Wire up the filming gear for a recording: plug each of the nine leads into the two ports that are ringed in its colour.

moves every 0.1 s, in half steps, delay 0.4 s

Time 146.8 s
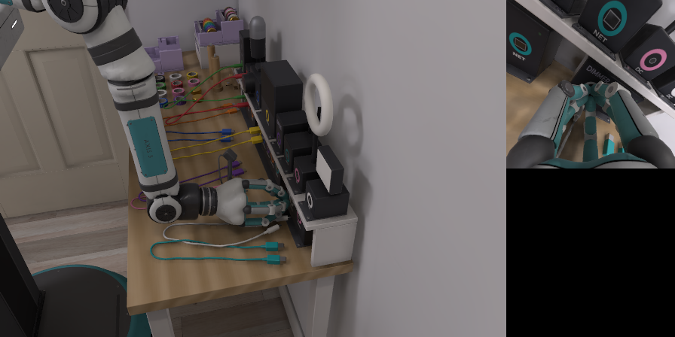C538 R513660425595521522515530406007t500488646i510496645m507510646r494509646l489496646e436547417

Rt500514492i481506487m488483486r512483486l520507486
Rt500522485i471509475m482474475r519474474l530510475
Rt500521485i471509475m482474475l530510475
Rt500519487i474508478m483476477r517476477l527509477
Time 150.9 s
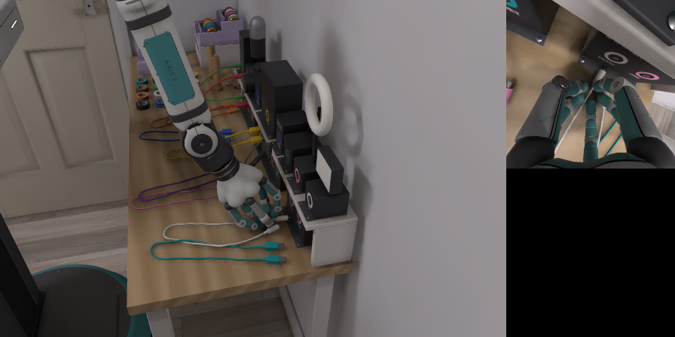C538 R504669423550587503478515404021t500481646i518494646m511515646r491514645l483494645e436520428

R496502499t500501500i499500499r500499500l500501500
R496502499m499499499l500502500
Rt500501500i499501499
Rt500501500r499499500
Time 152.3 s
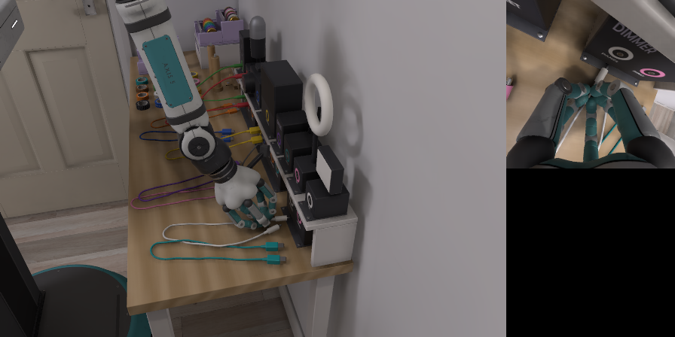C538 R501670423550587503478515404010t500486645i511496643m508510644r494510643l490495643e436520427

R466500496
R469500499
R473500500i498501499
R477500498t500497502i505498503m502504502r495504503l493500503
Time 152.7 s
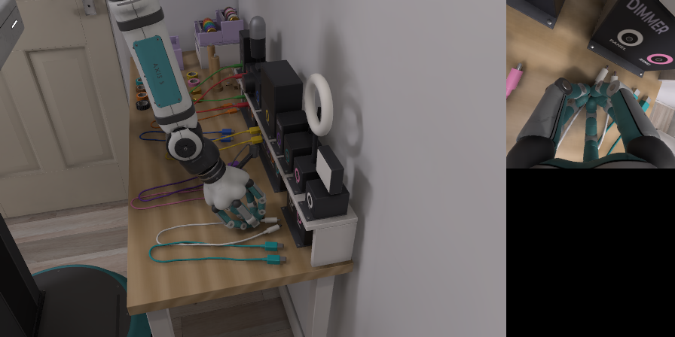C538 R495670423550587503478515404009t500486644i511496643m508510644r495510643l490495643e435518426

R486498498m502504503r494505504l492499504
R492496500t500495501i507498502m503505502r491508504l489499504
R496494502t500495501i506498501m503505501r490509504l486498504
R497492500r490510504l486498504
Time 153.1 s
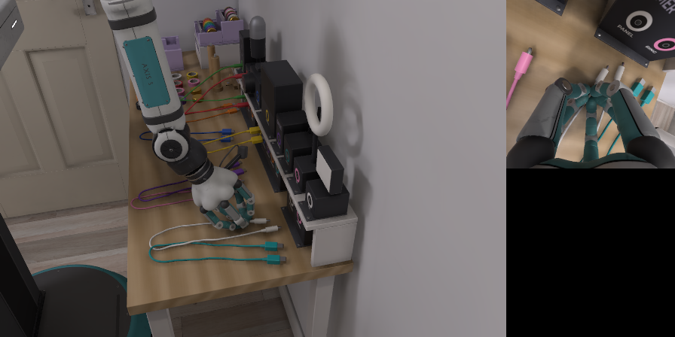C538 R490670422550586503478515404011t500485645i511496644m508511644r495510644l490495644e435517425

R493484499r491509503l488498503
R490474499l490499503
R487464499r498502501l497499501
R486460498r503497499l504500499
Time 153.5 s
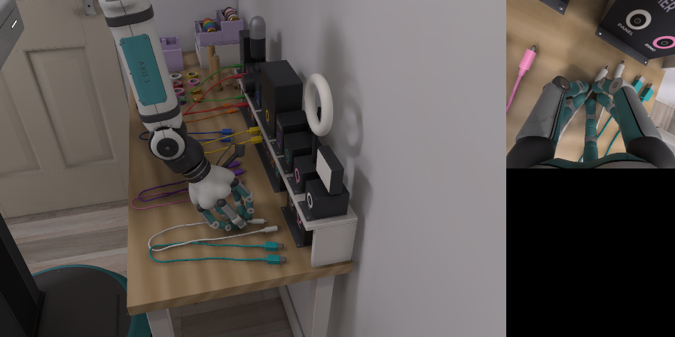C538 R489668422550587503478515404024t500479647i519494646m512516646r488516646l481494646e434515425

R484464499r505495498l507501498
R487472499
R493484499
hold
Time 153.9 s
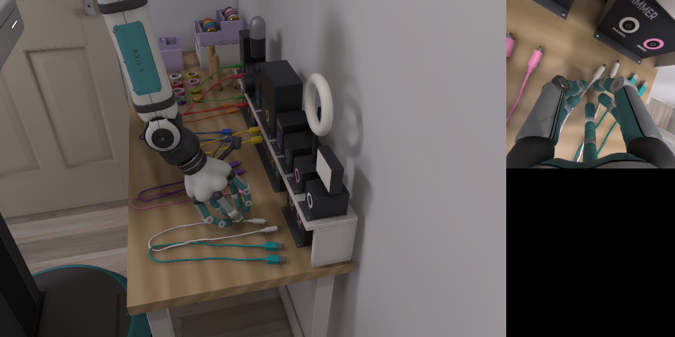C538 R487662422550587503478515404030t500479647i520493647m512517647r483521648l474493648e432508425

hold
hold
hold
R513506501501504499500
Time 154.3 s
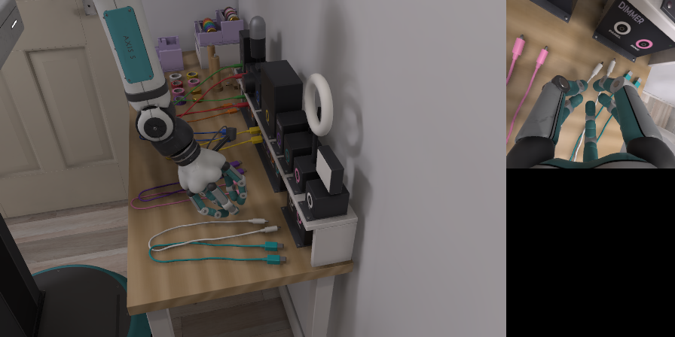C538 R485658422550587503478515404027t500479647i520493647m512517647r487517646l480494647e430505425

R528514501501508499500
R537520504500510500500
R540522504500510500500
R536524502499508499500
R524526500499508499500
R516524501
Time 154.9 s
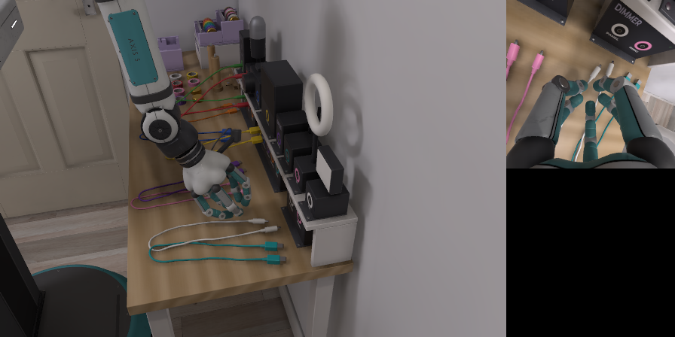C538 R490660422550586501474516405027t500479647i520493647m512517647r487517646l480494647e432509427

R511518499
R504512498500500500500
R499508499t500502500i499501500m499498500r501499500l502500500
R497506500t500503498i497501498m498497498r501498499l502501499
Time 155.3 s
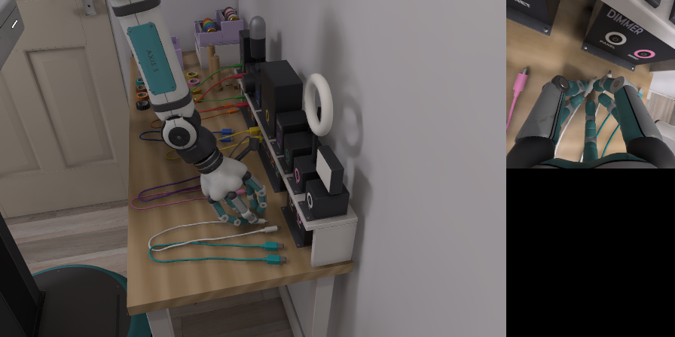C538 R497666423550586497468516406027t500479647i520493647m512517647r487517646l480494647e435516429

R497506500t500505498i493502497m496494497r502496498l504502498
R497506500t500505498i493502497m496494497r502495498l505503498
R496504499t500503499i496501498m498497498r501498499l502502499
R496502499t500502499i497501499m498498499r500498500l502502499
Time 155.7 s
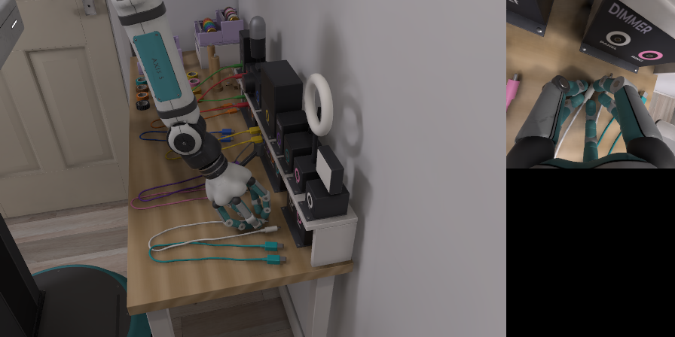C538 R498669423550586497468516406023t500480647i519494646m512517647r490515645l483493645e436518429

R494502500t500500499i499501500m499500500r499499500l500502500
R494504500t500501500i498501500m499499500r499498500l501502500
R494504500t500501500i498501499r500498500
hold
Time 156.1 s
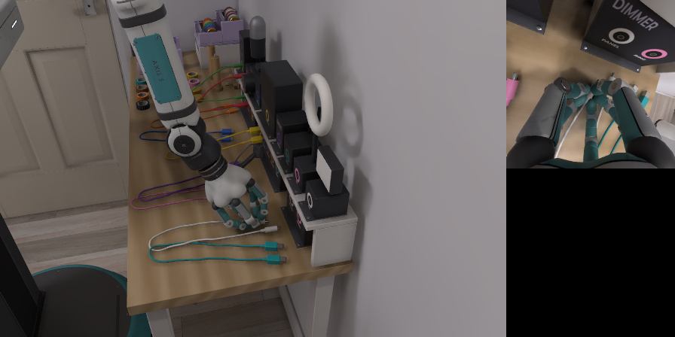C538 R497670423550586497468516406013t500485645i513495644m508511643r493512643l487494643e436518429

Rt500501500i497501499m499498499r500497500l501502499
hold
Rt500501500i496501499
Rm498499499l502503499
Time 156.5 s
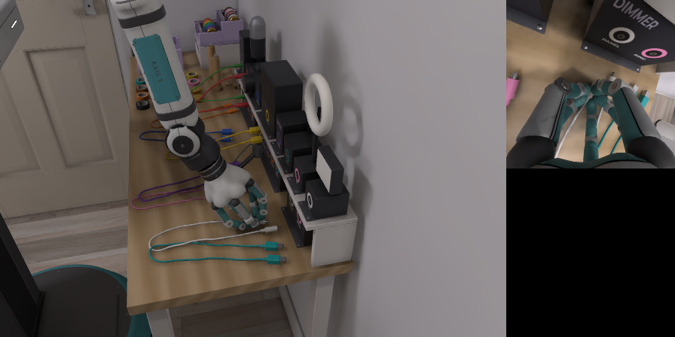C538 R497670423551586497468516406011t500486644i514495644m508510644r494512644l488494644e436518429

Rt500502499r500497499
R494504500500500497500
R494502500500500494500
R494500500500500494500
R494498500501500493500i496501498
R494496500501500493500t500501500
R496494499500500492500m498498499
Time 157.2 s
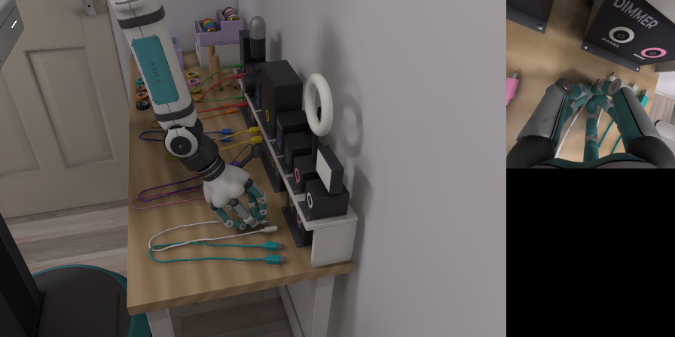C538 R497670423553585497469516406010t500487644i513496644m508510643r494512644l488494644e436519429

R497494500500500492500i498501499
R497494500500500492500t500502499r500496498l503503499
R497490500i497501499
R497488500r501496498
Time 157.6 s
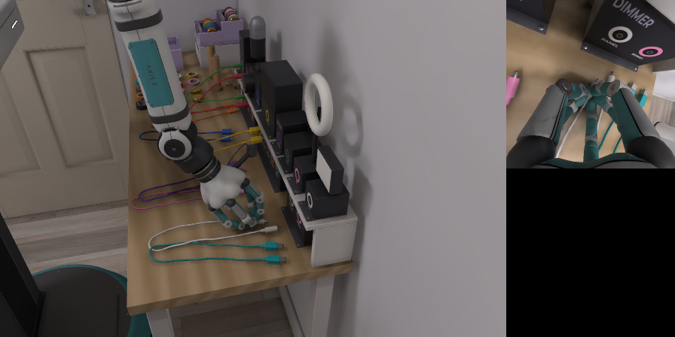C538 R497669423558582497470518406010t500487645i511496644m507510643r494512644l488495644e436519428

R499482499
R499478499
R499476499
R500478500
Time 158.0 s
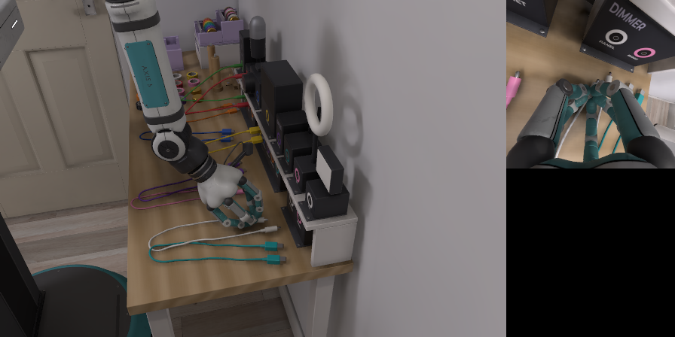C538 R496667423560580497470519406009t500487644i511496644m507509643r493512644l488495644e436518428

R500484500
R497494500
hold
hold
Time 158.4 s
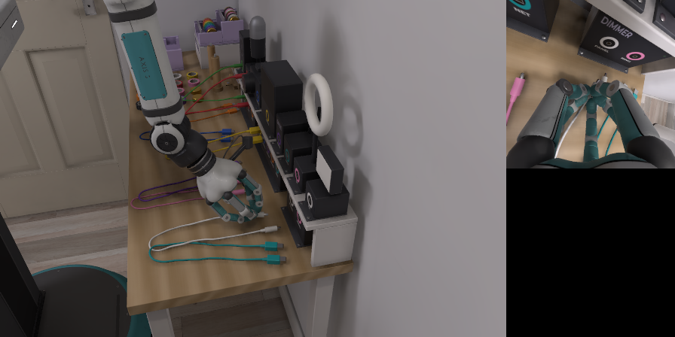C538 R497663423561580497470519406009t500487644i511496644m507509643r493512644l489495644e434514428

R504490501500490494500
R510480501501480490500
R516480501502478489500
R521484503502476486500
R526490504502476486500
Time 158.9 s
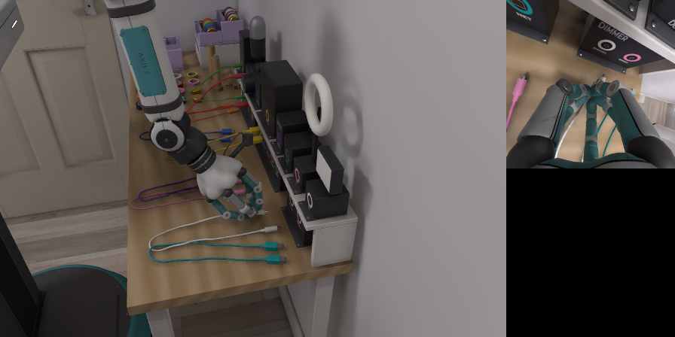C538 R497662423561579497471519406009t500487644i511496644m507509643r493512644l489495644e434513428

R524496503501478487500
R523500504501482490500
R519500503503488494500
R510500501
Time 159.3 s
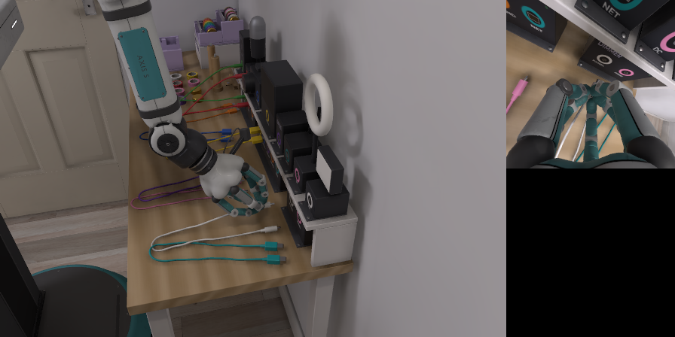C538 R501658424568573509490522403009t500487644i511496644m507509643r493512644l489495644e433514423

hold
R499498501499500499500
hold
hold
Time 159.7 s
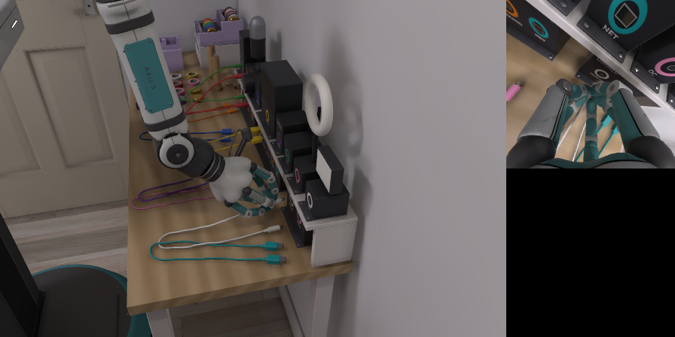C538 R506658425570569518503523403009t500487644i511496644m507509643r493512644l489495644e434518421

hold
R503500497
R508502497500502500500
R507504498
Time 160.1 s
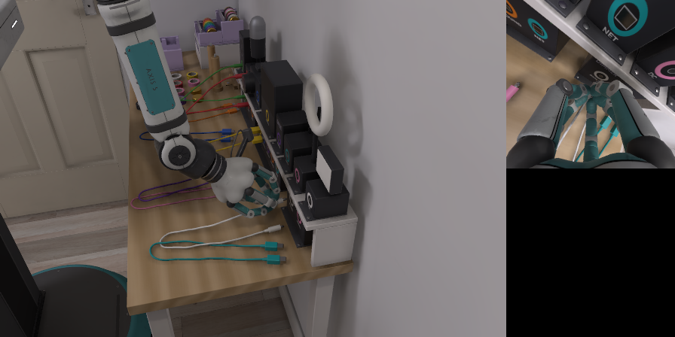C538 R506658425570569518503522403009t500487644i511496644m507509643r493512644l489495644e434518421

R504502501
R503498500
R503498500
R507500501
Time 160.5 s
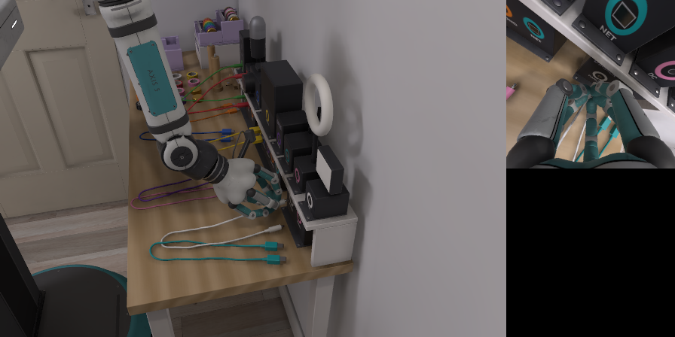C538 R508659424571569517502522403009t500487644i511496644m507509643r493512644l489495644e434519421

R509500502501500499500
R506494503504500490500
R503488500505500480500l503502498
R501486499506500473500i498501499
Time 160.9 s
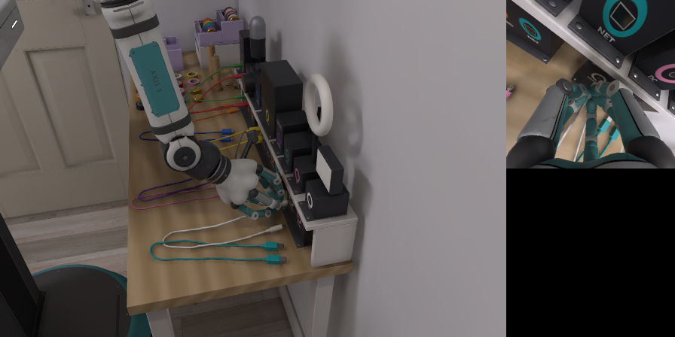C538 R509660425571569517502522403009t500487644i511496644m507509643r493512644l489495644e435519421

R503486500507502471500
R503486500506502473500t500499501i501500501m501501501r501499500l502501499
R506486500506500476500
R507490501503500484500i501500500
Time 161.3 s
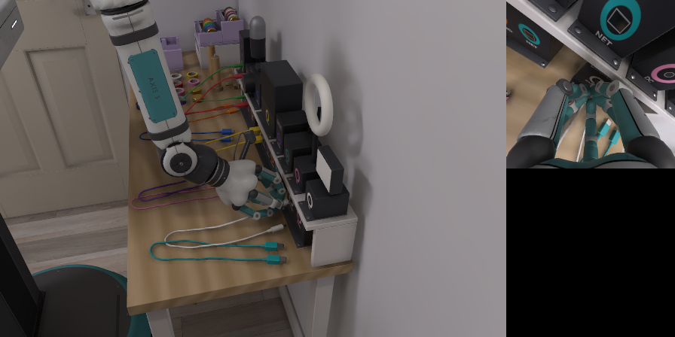C538 R510658425578559519505525403010t500488644i511496644m506509643r492512645l486496645e435523420

R508492500t500502499i497501498m499497499r504495497l506502497
hold
hold
hold
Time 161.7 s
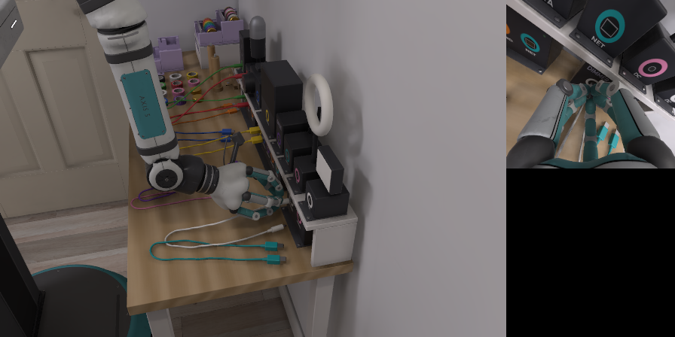C538 R509657425586547521508528404012t500487645i512496645m507510644r490513646l485496646e435527418

Rt500499500i501500500m501501500r501498499l502501499
R507496501501500496500t500499501m501501501l501501500
R500498500502500489500t500498501i502500501m502502501r500499500l500501500
R496502499505500480500t500496501i504499502m503504502r499501501l498499501
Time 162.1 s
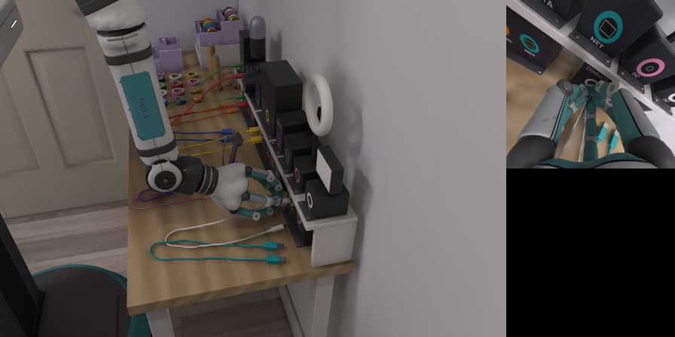C538 R509656425586547520508528404010t500488644i511496644m506509644r492513645l487495645e435527418

R493506499504500477500t500492501i508497502m506507502r496504501l493498501
R493508499506502476500t500496501i505499502m503504502r498502501l496499502
R496512499506502476500t500495501i506498501m503505501r497504501l494498501
R499514499504502477500t500499500i502500500m501501500r499501500l498499500
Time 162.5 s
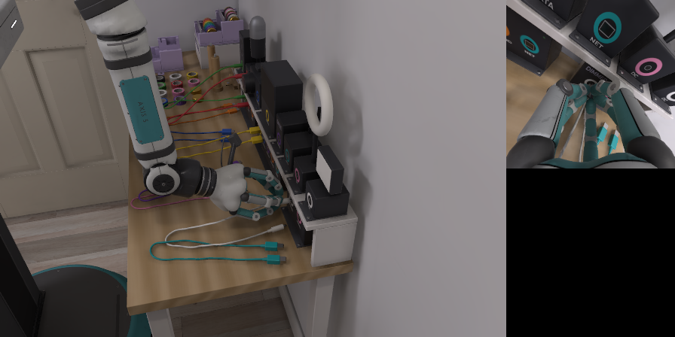C538 R509656425588542521509528405013t500486645i513496645m507511645r491513646l486496645e435529417

R504510501502500486500l499500500
R510506504t500502500i498501500m499498500r501498500l501500500
R509502502501500499500t500504500i496501500m498497500r502497500l504501500
R504500501t500504500i496501500m497496500r503496500
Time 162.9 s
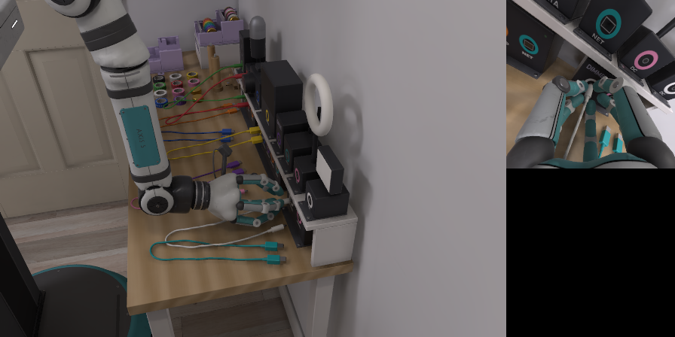C538 R509659424595523521514530406026t500479647i520494647m512517646r488517647l480493646e436543415

R501498501t500505500i495501500m497496500r503496500l504501500
Rt500504500i495501500m497496500r503496500l504502500
R500498500t500505500i495501500m497496500r503496500l504502500
Rt500503500r501499500l505502500
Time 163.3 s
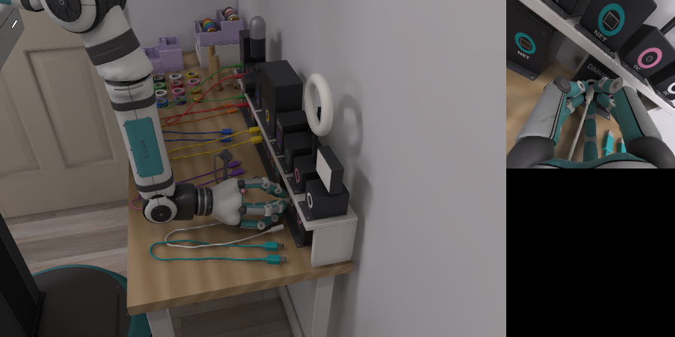C538 R511660425595521522515531406019t500483646i517495647m510514647r489514647l483494646e436546416

R501496501t500507496i490504494m494491494r507490493l510503494
Rt500513491i481506486m488484486r513482485l519506486
R504498501t500512492i483506487m489485487r511484487l517505487
R509498502t500512492i483505488m489486487r511484487l517506488
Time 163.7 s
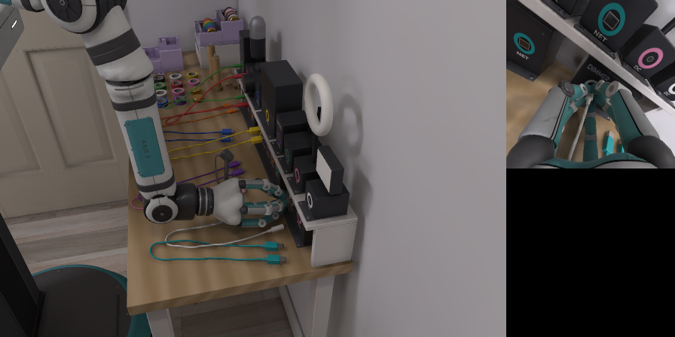C538 R511660425595521522515531406010t500487647i512496647m507510647r492511647l486496647e436546416

R511498502t500517488i477508482m485480481r515478480l524508481
R516498503t500523482i470510473m481474472r520472471l532511472
R517498505t500527478i465512466m478470466r523468464l536513465
R520496505t500528476i464511463m477469462r524467460l538513462
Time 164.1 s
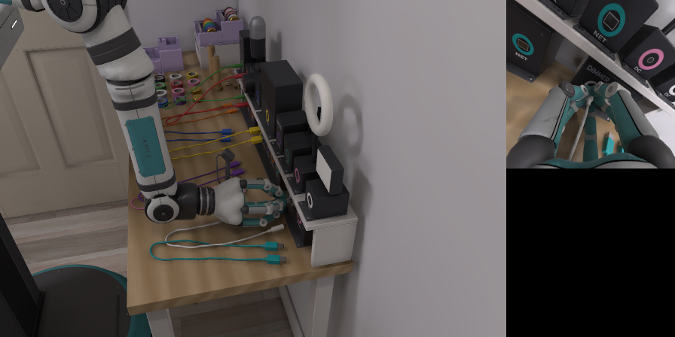C538 R512660425595521522515531406006t500489645i509497644m506508645r493510645l488496645e436546416

R523496504
R524498506i464511462m477468461l538512462
R520498505
hold
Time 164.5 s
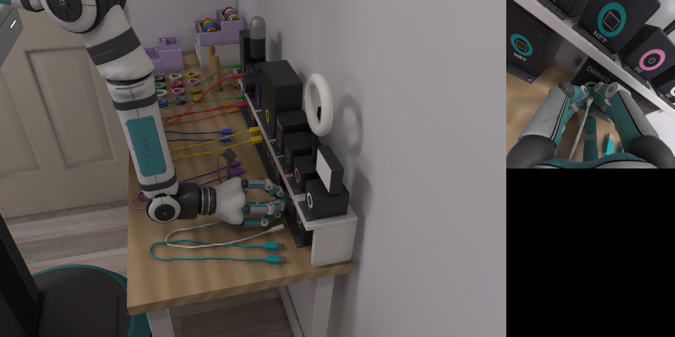C538 R512660425595521522514531406005t500490644i509498643m506508644r494510645l489496644e436547417

hold
R509498502t500515490i479506484m486481484r514480483l522508484
R499496501t500499500i499500500m500499500r500499500l501500500
R497498500i500501500m500501500r501500500l500500499
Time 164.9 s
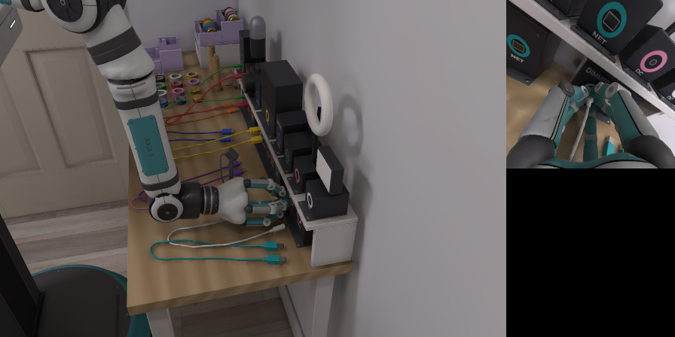C538 R513660426595521522514531406005t500490643i509498643m506508644r494510645l489496644e436547417

R497498500m499499499r501499499l501500499
R494496500499500504500i499501499m499499499r501499499l501500499
R487494499498500509500t500501499i499500499m499499499r500499499
R477486496496500513500t500497499i503499499m501502499r499502499l498499499
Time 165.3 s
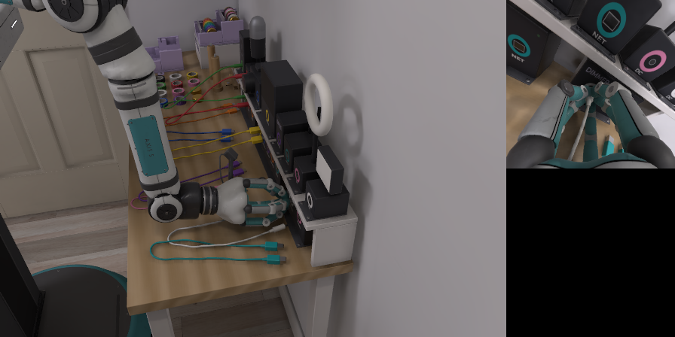C538 R513660425595521522515531406008t500488644i510497644m507509645r493511646l487495645e436547417

R468478493495500520500t500499500i502499499r499501498l500500499
R461466492494500527500t500496500i504498500m503504499r498503498l497499499
R457464491492498533500t500498501m502503501r498502500
R460474491492496533500t500496501i504498501m503504501r498502501l497499501
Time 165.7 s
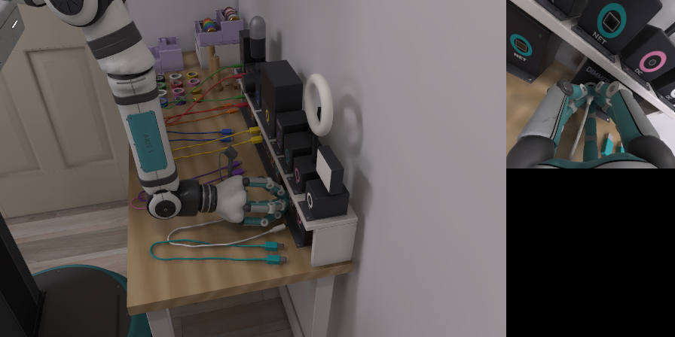C538 R511659425594527521513530405011t500487644i511497644m507510645r491513646l486495645e436541416

R464488492492492530500t500496502i505498502m503503502r498502502l497500502
R467498489490488529500t500496502m502503502
R467500486490488529500i503499502l498500501
R471500479490490529500t500498501m501501501
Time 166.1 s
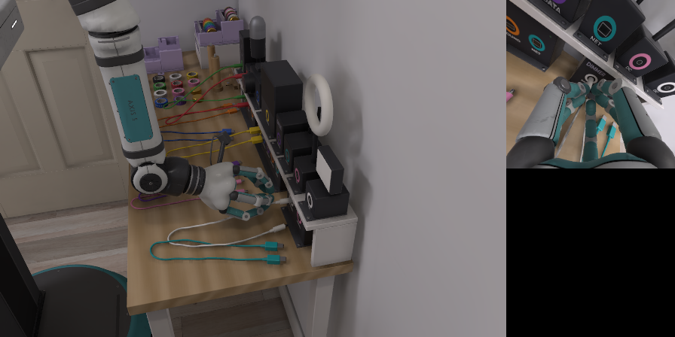C538 R503653423587546520508527404017t500484644i514496644m509513644r490515645l484494644e434526415

R476504476490490529500
R487508472490488529500i501500500
R497510468490488529500
R504510469492490527500
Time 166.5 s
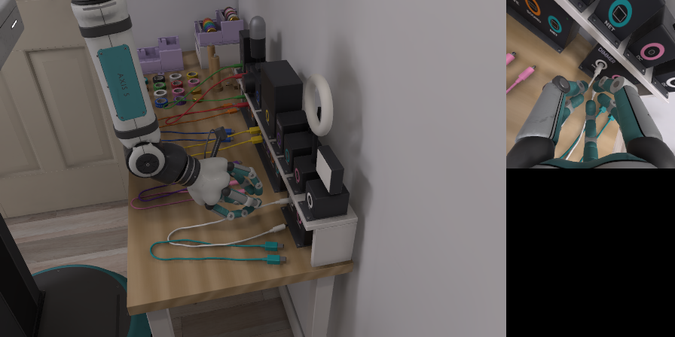C538 R494654420571567522510522403024t500480646i519494646m512516646r488516646l481494646e430512413

R508510473493492526500
R509508481494494519500
R504502493496498507500
hold
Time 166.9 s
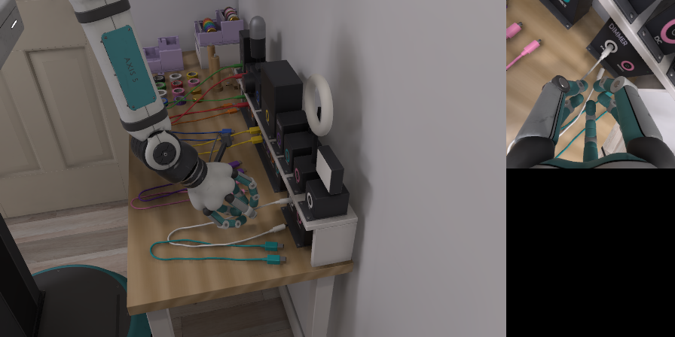C538 R493656414555581522514518403025t500479647i520494646m512516647r488516646l480494646e428509412

hold
hold
R513504506
R530512511500498500500
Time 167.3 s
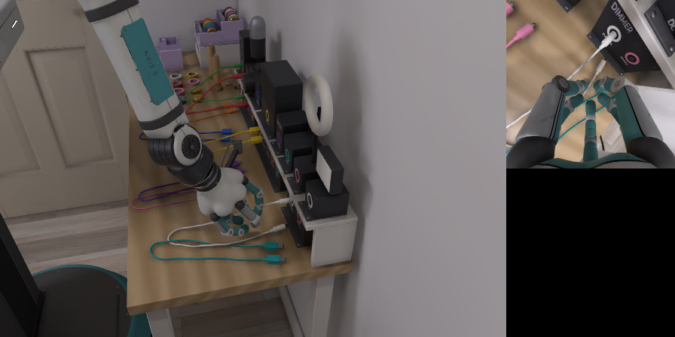C538 R494658411545587521515516402025t500479647i520494646m512516647r488516646l480494646e428510412

R542518516
R546520517
R542524516
R533526511499498499500
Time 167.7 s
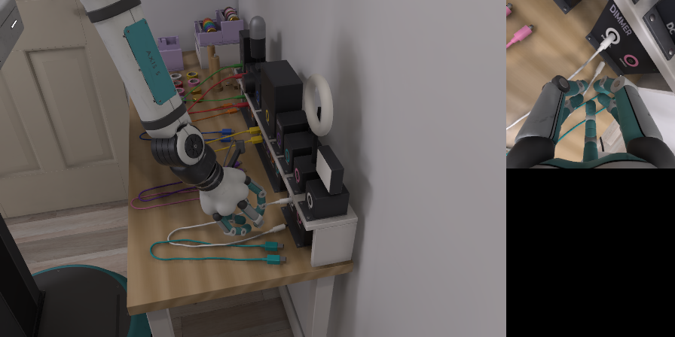C538 R498659412545587521516516403025t500479647i520494646m512516647r488516646l480494646e430512413

R522524509
R512520505
R504516504
R501510501t500501500i499500500m499499500r500499500
